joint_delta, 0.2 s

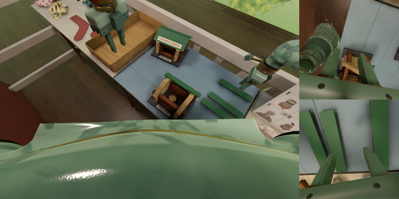R joints 35 74 -48 85 113 -98 -13, 366 -510 967, -12 10 -99, 74 -66 -15, 55. L joints 107 30 -97 104 136 -107 -24, 428 106 1189, 0 0 -100, 76 -65 0, 36. Torso joints 453. Base. Camera 90 -2 1466, 39 -1 -92, -3 -100 0

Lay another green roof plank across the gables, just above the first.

R471500517422455573391500 L500500500500500500501500 B500500500
